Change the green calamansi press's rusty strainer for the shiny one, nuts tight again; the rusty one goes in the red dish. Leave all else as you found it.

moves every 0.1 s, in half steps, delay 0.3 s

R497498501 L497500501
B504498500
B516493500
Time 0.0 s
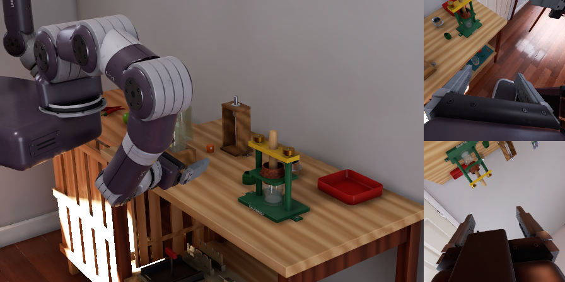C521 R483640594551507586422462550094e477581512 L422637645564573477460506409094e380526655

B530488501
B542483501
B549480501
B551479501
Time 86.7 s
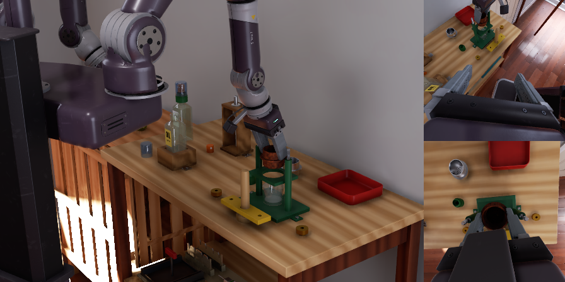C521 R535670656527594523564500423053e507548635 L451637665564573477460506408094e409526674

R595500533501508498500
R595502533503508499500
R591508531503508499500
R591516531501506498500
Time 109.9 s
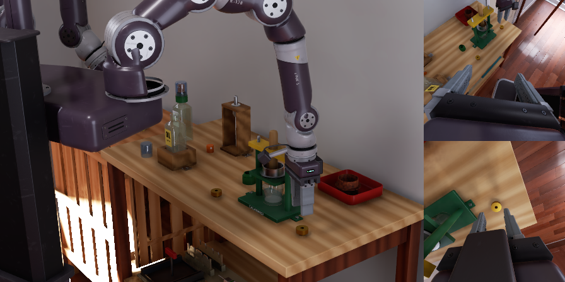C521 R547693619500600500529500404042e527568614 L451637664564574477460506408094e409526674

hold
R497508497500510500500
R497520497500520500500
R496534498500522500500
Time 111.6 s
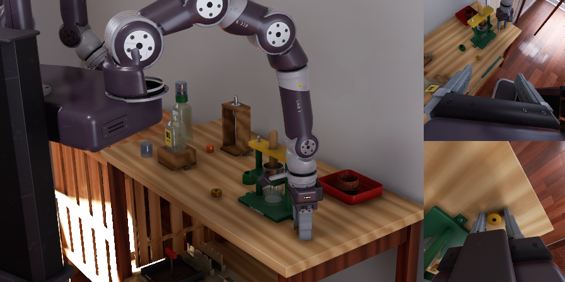C521 R547706618500600500512500401037e529581614 L451637665564574477460506408094e409526674

hold
R496486500
R496470500500498500500
R497442501500484500500
R497418501500464500500
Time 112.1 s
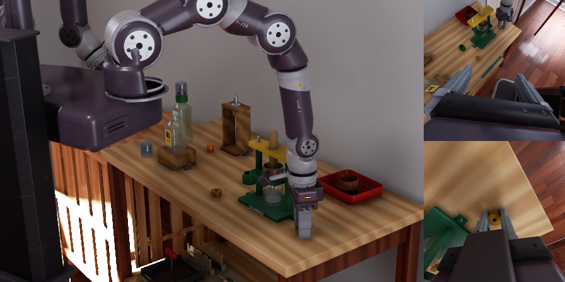C521 R547706618500600500512500401028e529581614 L451637665564574477460506408094e409526674

R497416503498436499500
R496426505498410499500
R495432506497398501500
R497432507496396500500
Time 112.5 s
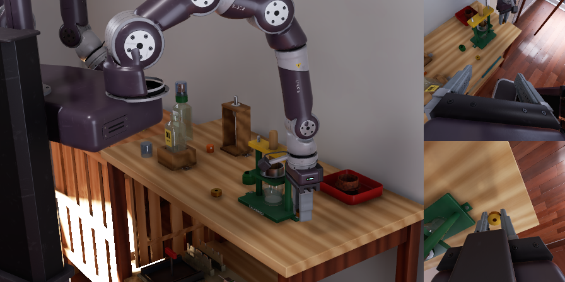C521 R547693618500600500531500405028e528570614 L451637665564574477460506408094e409526674

R496434509496396498500
R494440513498398499500
R492446516498398499500
R492450523498398499500
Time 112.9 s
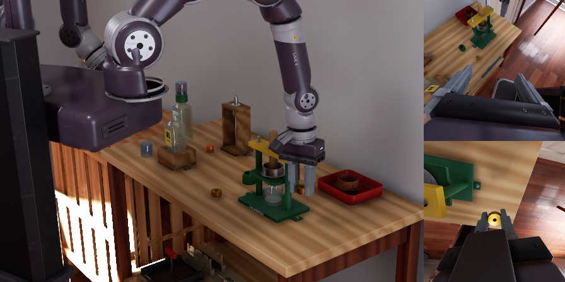C521 R546678619500600500588500452028e524556614 L451637665564574477460506408094e409526674

R492452527498396499500
R490456531498396499500
R489462534498398499500
R489464539498398499500
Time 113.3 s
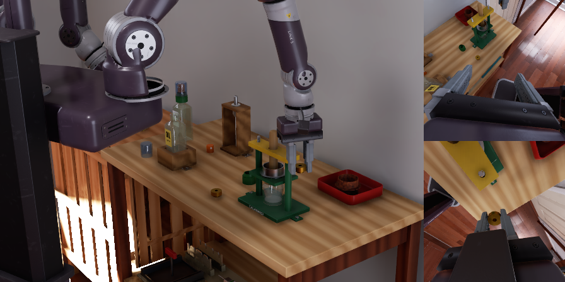C521 R546668623501600500598499517028e519546615 L451637665564574477460506408094e409526674

R490466541498398499500
R489468543498398499500
R488470545499402497500
R487474542500408500500
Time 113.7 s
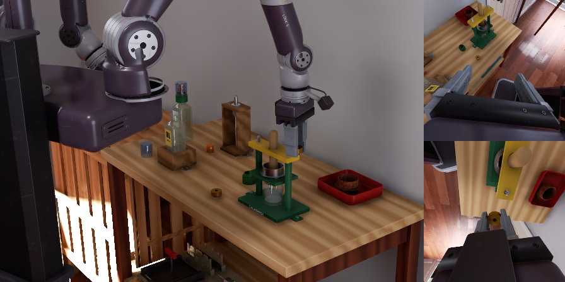C521 R544659631500600500550500587028e515540618 L451637665564574477460506408094e409526674

R489482533500432500500
R493488521500456500500
R496494509500478500500
hold
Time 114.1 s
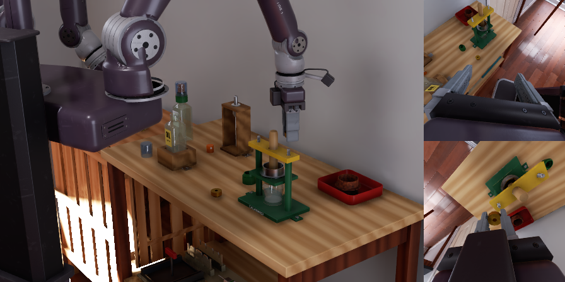C521 R543654640500600500488500599028e510537623 L451637665564574477460506408094e409526674

hold
hold
hold
hold
R496496498
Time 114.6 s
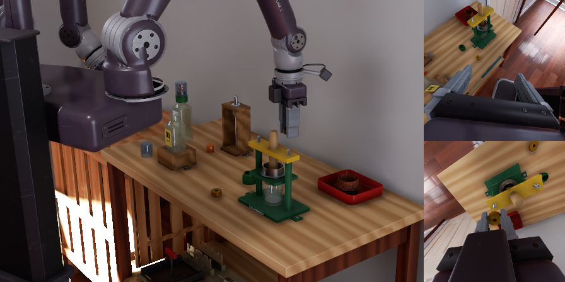C521 R542653643500600500468500595028e509536624 L451637665564574477460506408094e409526674

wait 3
R496508500
R495518502
R497530503
R497536501
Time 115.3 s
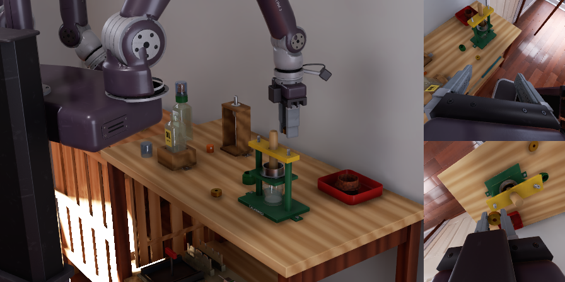C521 R542653643500600500468500595028e509536624 L451637665564574477460506408094e409526674

R498530499
R496516498
R496508498
R498506499
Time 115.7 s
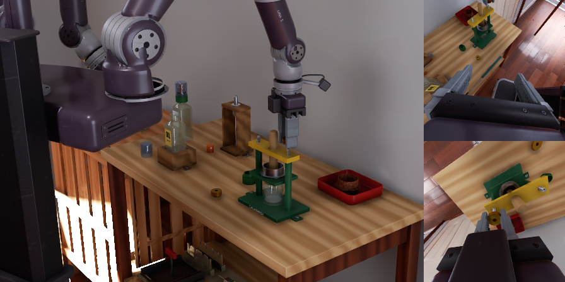C521 R541659643499600500468500595028e512541626 L451637665564574477460506408094e409526674

R498504499
R498502499
hold
hold
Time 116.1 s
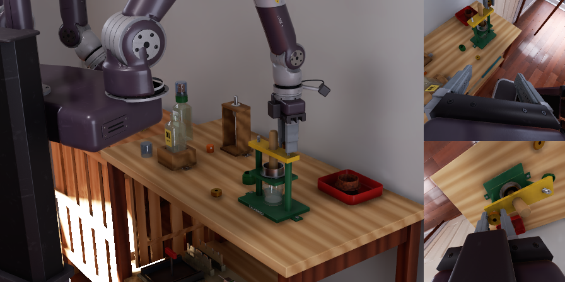C521 R541663643499600500468500595028e513543626 L451637664564574477460506408094e409526674

hold
R496500498
R497502501
R498506499
R498508499
hold
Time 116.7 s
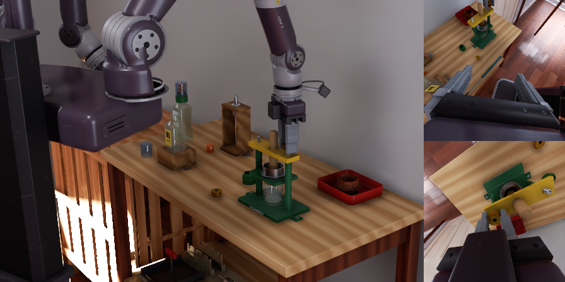C521 R541663643500600500468500595028e513544627 L451637665564574477460506408094e409526674

R496502498501508498500
R496500498503546499500
R496500498502586501500
R498500499503606503500
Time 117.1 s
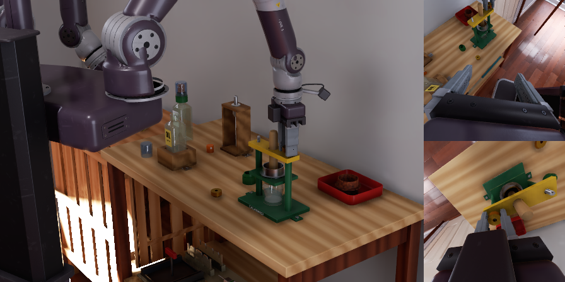C521 R541665643499600500468500595028e513545627 L451637665564574477460506408094e409526674

R498500499505612503500
R499500497504610502500
R499500497504610502500
R499500497504612502500
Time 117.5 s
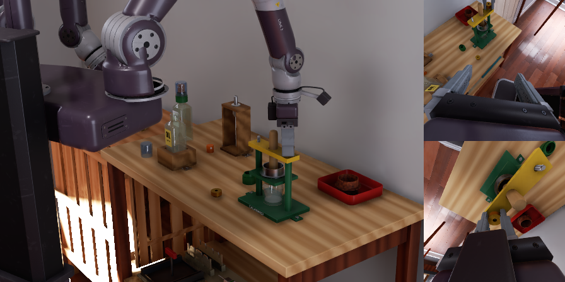C521 R542665643501600499511501599027e513545627 L451637665564574477460506408094e409526674

R497500497504612502500
R497500497504612502500
R498500495504612502500
R498500495504612502500
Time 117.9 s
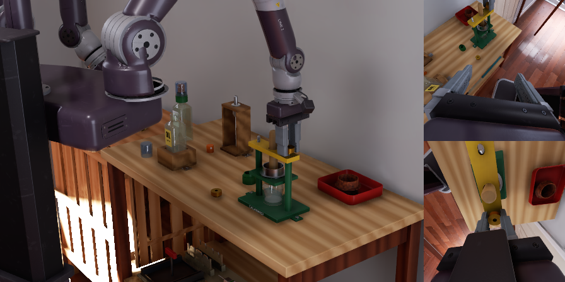C521 R542665643500600499586500550027e513545628 L451637665564573477460506408094e409526674

R498500495504612502500
R496500494504612502500
R496500494504610502500
R496500494503612503500
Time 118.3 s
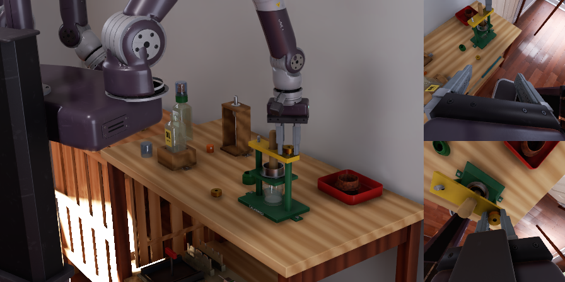C521 R542665644500600499595499469027e514545627 L451637665564573477460506408094e409526674

R495500496505612504500
R495500496505612503500
R494500495504612502500
R494500495505612504500
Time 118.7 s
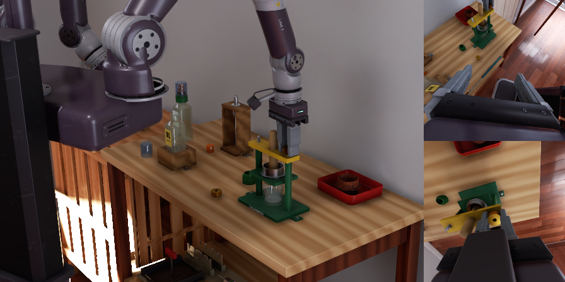C521 R542665643501600499541499409027e513545627 L451637665564574477460506408094e409526674

R494500495505610503500
R494500495504612502500
R495500497504612502500
R495500497505612503500
